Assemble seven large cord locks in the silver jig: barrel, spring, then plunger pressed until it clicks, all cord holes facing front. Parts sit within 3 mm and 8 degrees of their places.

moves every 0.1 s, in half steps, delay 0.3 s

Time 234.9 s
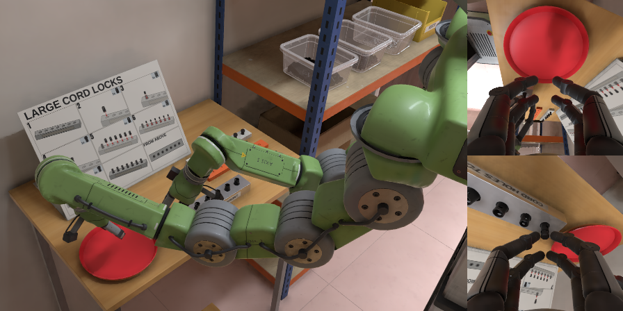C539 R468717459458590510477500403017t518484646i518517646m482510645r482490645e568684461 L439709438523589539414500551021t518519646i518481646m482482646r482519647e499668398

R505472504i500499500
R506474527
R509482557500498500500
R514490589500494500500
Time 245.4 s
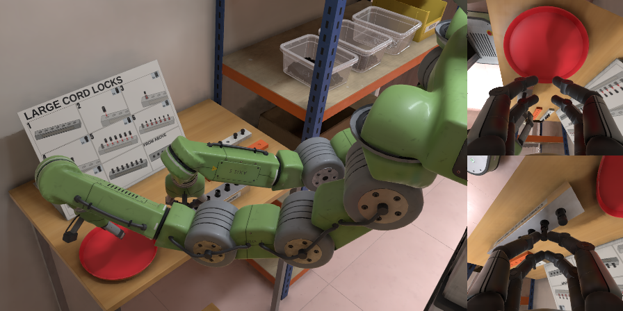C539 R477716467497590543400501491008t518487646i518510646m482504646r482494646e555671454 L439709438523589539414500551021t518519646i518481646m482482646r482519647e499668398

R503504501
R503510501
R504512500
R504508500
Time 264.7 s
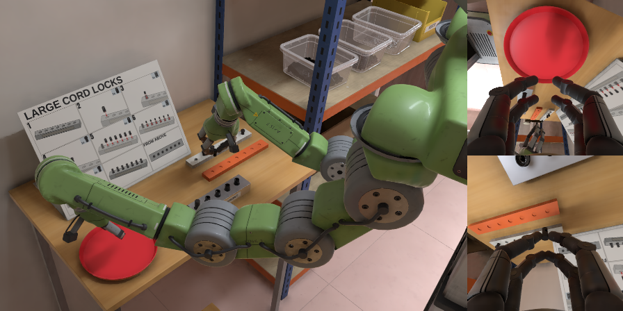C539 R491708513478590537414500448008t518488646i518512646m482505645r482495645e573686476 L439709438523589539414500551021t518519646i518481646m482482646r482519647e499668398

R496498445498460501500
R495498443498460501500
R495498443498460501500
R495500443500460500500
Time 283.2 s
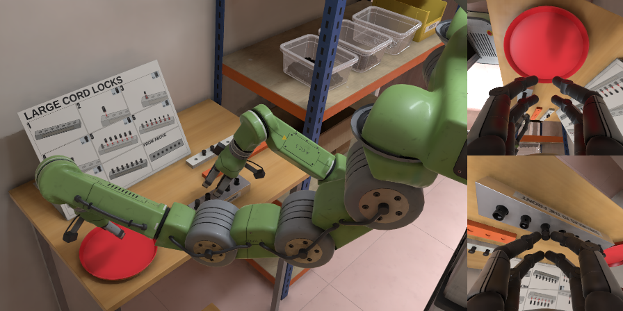C539 R493718484458590512472499404014t518486646i518516645m482507645r482491645e589695470 L439709438523589539414500551021t518519646i518481646m482482646r482519647e499668398

R503480501i500498500m500503500r500497500
R503472501500502500500i500497500m500502500
R501474513502510499500
R499482526502520499500
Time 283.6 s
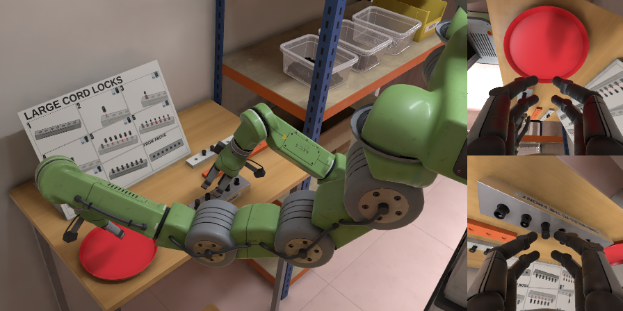C539 R494717484458590512472499404025t518481646i518522647m482518647r482482647e589694470 L439709438523589539414500551021t518519646i518481646m482482646r482519647e499668398

R499490539500530500500
R499496547500536500500
R499498551501540502500
R499498551501542502500
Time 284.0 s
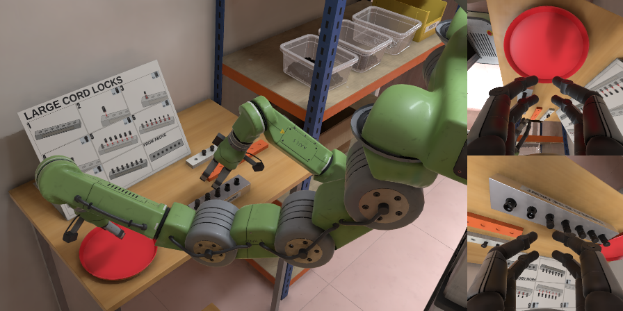C539 R493712488460590516463500407022t518481646i518519646m482519647r482481646e586693470 L439709438523589539414500551021t518519646i518481646m482482646r482519647e499668398

R498498549500540500500
R500500548500540500500
R501500550500540500500
R501498550500540500500
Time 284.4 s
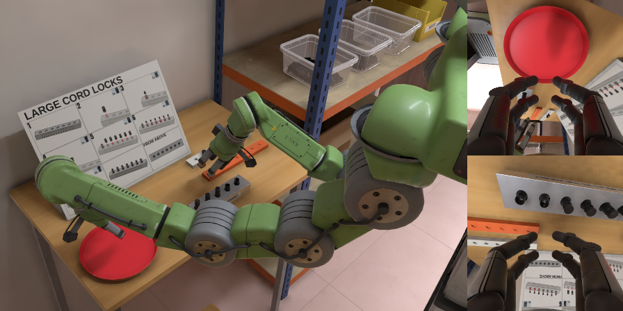C539 R492712499466590527438500422022t518481646i518519646m482519647r482481646e583691472 L439709438523589539414500551021t518519646i518481646m482482646r482519647e499668398

R498496549502540499500
R498498549503540501500
R500498548501540502500
R500498548500540500500
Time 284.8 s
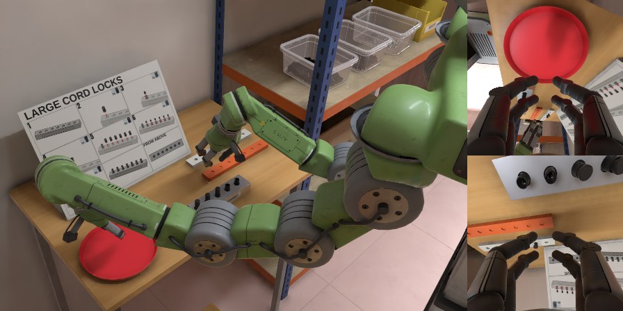C539 R492712509475590535418500443022t518481646i518519646m482519647r482481646e577689474 L439709438523589539414500551021t518519646i518481646m482482646r482519647e499668398

R500498548500540500500
R500498548501540502500
R502498547501540502500
R503498549500540500500
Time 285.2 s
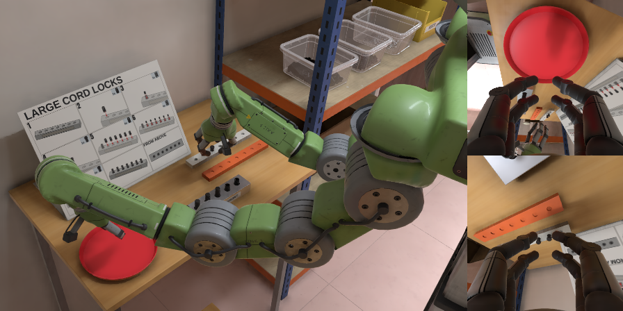C539 R491712520487590541405500469022t518481646i518519646m482519647r482481646e571685477 L439709438523589539414500551021t518519646i518481646m482482646r482519647e499668398

R502498547500540500500
R500498548500540500500
R500508544500536500500
R501518538501532502500
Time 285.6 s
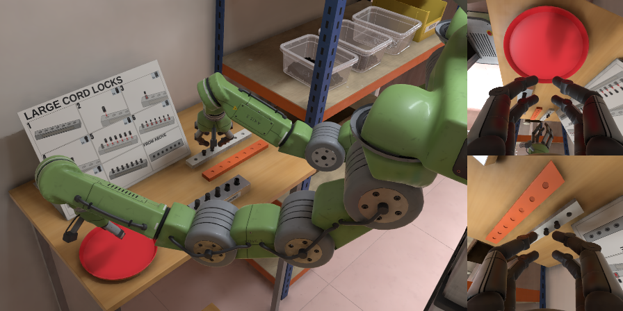C539 R491712530499590543400500498022t518481646i518519646m482519647r482481646e564679482 L439709438523589539414500551021t518519646i518481646m482482646r482519647e499668398

R502530524501522502500
R502532512501510502500
R505522504
hold
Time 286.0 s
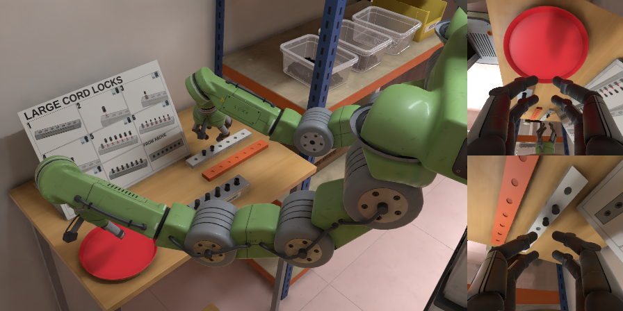C539 R491715539511590542403500523022t518481646i518519646m482519647r482481646e557672487 L439709438523589539414500551021t518519646i518481646m482482646r482519647e499668398

hold
R502498499500500500500
hold
hold
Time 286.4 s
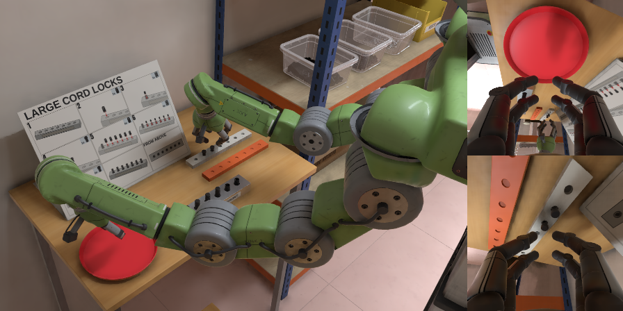C539 R491719540511590542403500526022t518481646i518519646m482519647r482481646e557672488 L439709438523589539414500551021t518519646i518481646m482482646r482519647e499668398

hold
R504510500500502500500
R503522501500504500500
R503524501
R503516501
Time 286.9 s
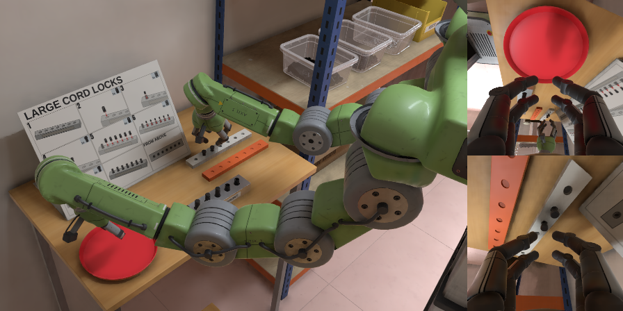C539 R491719539512590542403500526022t518481646i518519646m482519647r482481646e557672488 L439709438523589539414500551021t518519646i518481646m482482646r482519647e499668398

R504510500
hold
hold
hold
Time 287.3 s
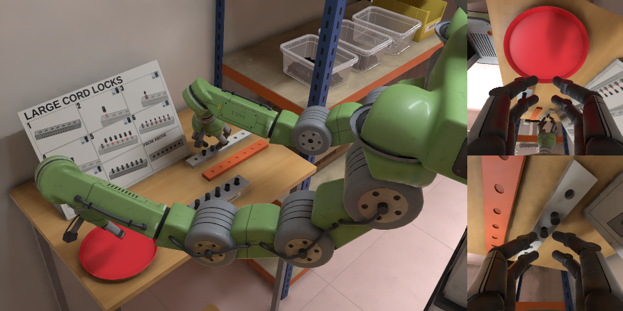C539 R491724540513590542404501528022t518481646i518519646m482519647r482481646e556672488 L439709438523589539414500551021t518519646i518481646m482482646r482519647e499668398

Rt500504500i500495500m500495500r500505500
hold
Rt500504500i500495500m500495500
Rt500504500i500495500m500495500r500505500
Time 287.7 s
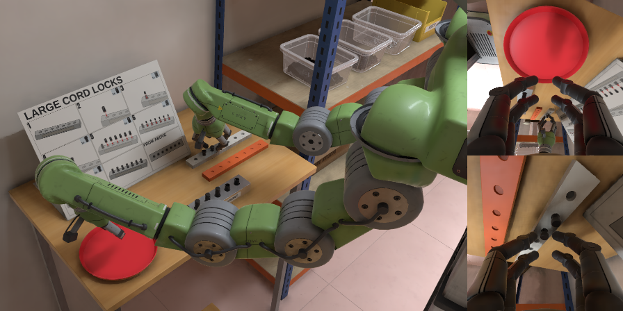C539 R491725540512590542404500528022t518481646i518519646m482519647r482481646e557673488 L439709438523589539414500551021t518519646i518481646m482482646r482519647e499668398

Rt500504500i500495500m500495500r500505500
Rt500499500i500499500m500495500r500505500
Rt500499500m500495500r500505500
Ri500500499m500495500r500505500
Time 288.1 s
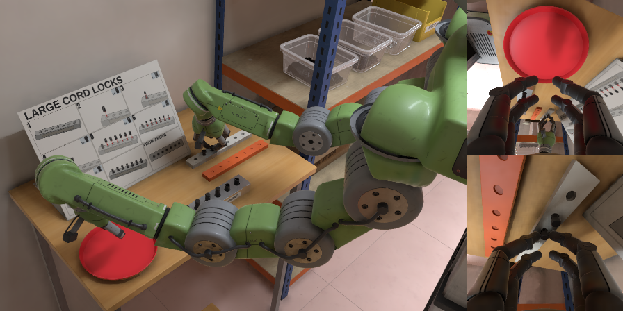C539 R491724540512590542404500528012t518486647i518514647m482513647r482487647e557673488 L439709438523589539414500551021t518519646i518481646m482482646r482519647e499668398

Rm500495500r500505500
Rt500505499i500493498m500495498r500505498
Rt500512495i500483493m500486492r500514492
Rt500517492i500475488m500478487r500522487
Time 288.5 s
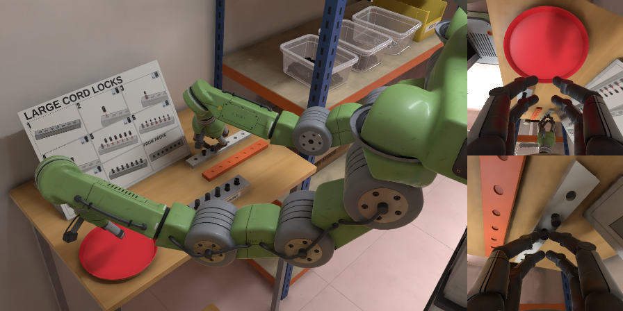C539 R491724540512590542404500528013t518485647i518514647m482507647r482493647e557673488 L439709438523589539414500551021t518519646i518481646m482482646r482519647e499668398

Rt500517492i500475488m500477487r500522487
R503492501
R503480501
R503462498
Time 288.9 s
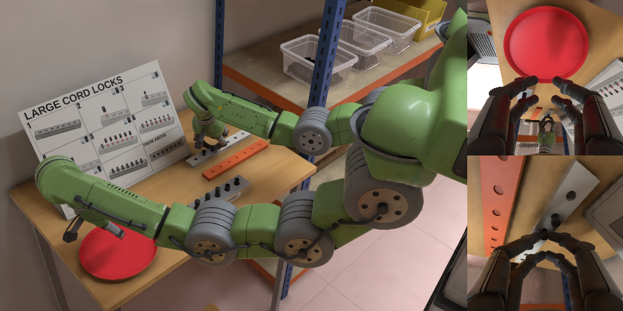C539 R491724540512590542404500528008t518487646i518511646m482505646r482495645e557673488 L439709438523589539414500551021t518519646i518481646m482482646r482519647e499668398

R506442494498496501500
R511434480500486500500
R521438460500474500500
R527456443500466500500
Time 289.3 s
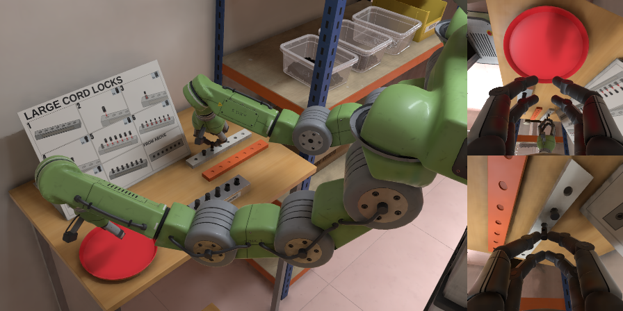C539 R491719539512590542404500527008t518487646i518511646m482505646r482495645e556672488 L439709438523589539414500551021t518519646i518481646m482482646r482519647e499668398

R531478437499462498500
R531494437501462497500
R529500438501462497500
R529502438499462498500
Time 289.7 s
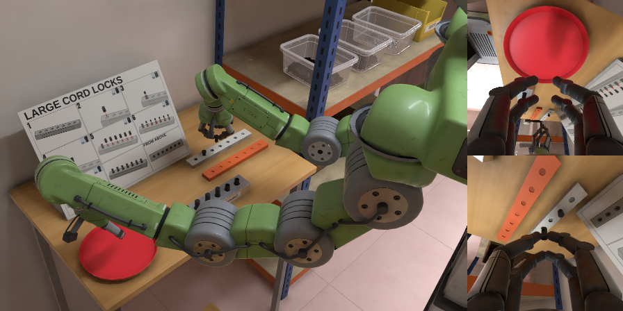C539 R495708531502590544400499508008t518487646i518511646m482505646r482495645e562677484 L439709438523589539414500551021t518519646i518481646m482482646r482519647e499668398

R529502438499460498500
R530500435499460498500
R530500435499460498500
R529502438500462500500
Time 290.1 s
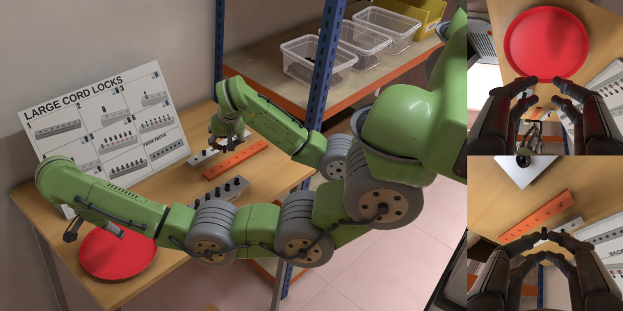C539 R500708518491590543402499480008t518487646i518511646m482505646r482495645e572685477 L439709438523589539414500551021t518519646i518481646m482482646r482519647e499668398

R526502441500466500500
R522506453499472498500
R514518472499482498500
R508520486499490498500
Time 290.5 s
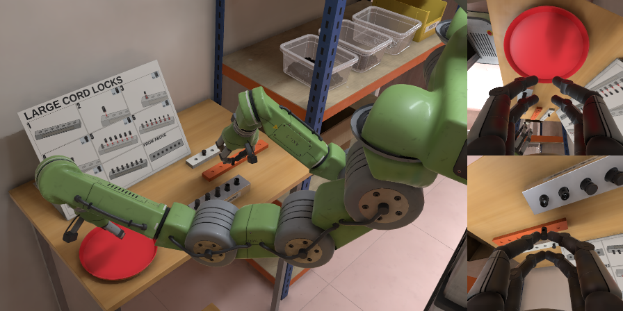C539 R505708504479590539411500454008t518487646i518511646m482505646r482495645e583690471 L439709438523589539414500551021t518519646i518481646m482482646r482519647e499668398

hold
hold
R503500501
hold
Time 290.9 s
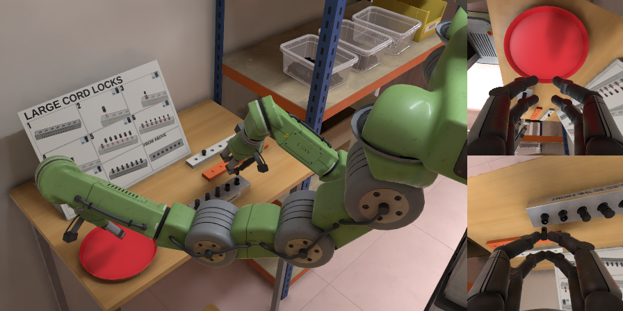C539 R507711499476590536418500443008t518487646i518511646m482505646r482495645e589693469 L439709438523589539414500551021t518519646i518481646m482482646r482519647e499668398

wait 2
R503504501501506502500
R503510501501510502500
R502514499500510500500
R503516498500508500500
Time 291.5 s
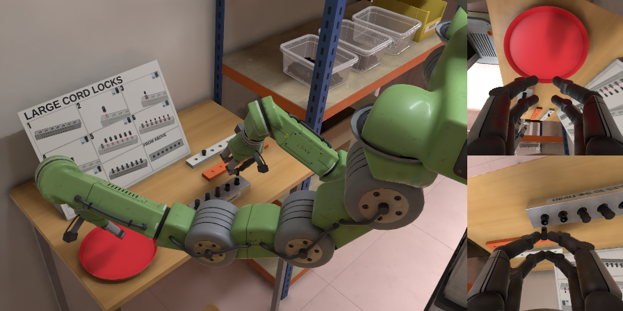C539 R507711499476590536418500443008t518487646i518511646m482505646r482495645e590693469 L439709438523589539414500551021t518519646i518481646m482482646r482519647e499668398

R504516500
R503516501
R503510501
hold
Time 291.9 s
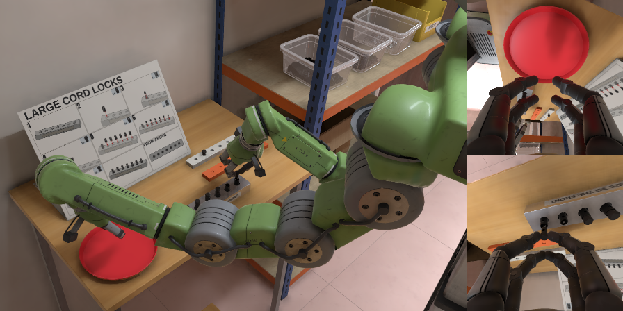C539 R507714498478590538414500449008t518487646i518511646m482505646r482495645e590694469 L439709438523589539414500551021t518519646i518481646m482482646r482519647e499668398

hold
R503504501
R503510501
R503512501
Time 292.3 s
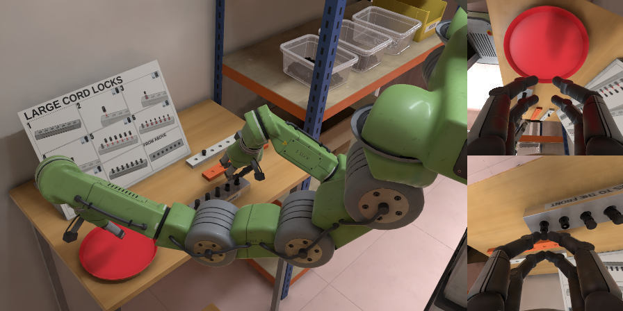C539 R508716498478590538414500449008t518487646i518511646m482505646r482495645e591694469 L439709438523589539414500551021t518519646i518481646m482482646r482519647e499668398

R503510501
hold
R503504501
R503496501
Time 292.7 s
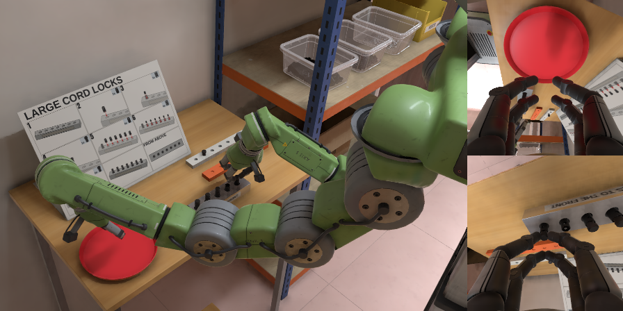C539 R507718498478590538414500449008t518487646i518511646m482505646r482495645e591695469 L439709438523589539414500551021t518519646i518481646m482482646r482519647e499668398

R503490501
R503490501
R503492501
hold
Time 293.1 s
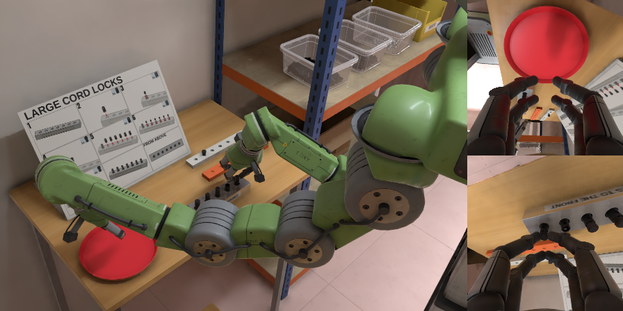C539 R508718498478590538414500449008t518487646i518511646m482505646r482495645e591695469 L439709438523589539414500551021t518519646i518481646m482482646r482519647e499668398

hold
hold
R503504501t500512495i500481491m500483491r500517491
R503508501t500504499i500493498m500494498r500506498
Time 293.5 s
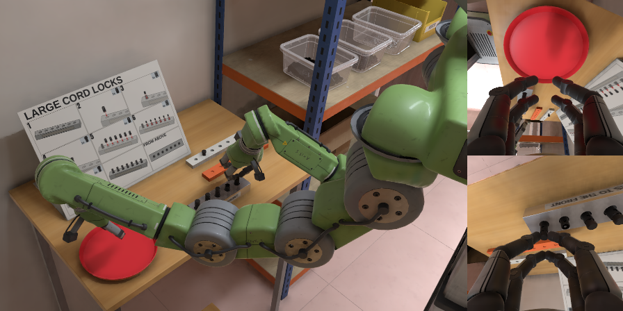C539 R508717499478590538414500449008t518487646i518511646m482505646r482495645e591695469 L439709438523589539414500551021t518519646i518481646m482482646r482519647e499668398

Rt500499500i500501500m500501500r500499500
Ri500501500m500501500r500499500
Rt500499499i500502499m500501499r500499499
Rt500498499i500502499m500502499r500498499
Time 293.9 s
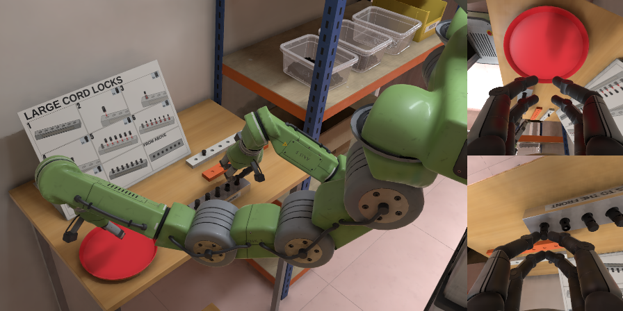C539 R508718499478590538414500449009t518486647i518511647m482506646r482494646e591695469 L439709438523589539414500551021t518519646i518481646m482482646r482519647e499668398

Rt500494500i500505500m500507500r500493500
Ri500506501m500511501r500490501
R503494501t500497501i500504501r500491501
R503490501t500501500
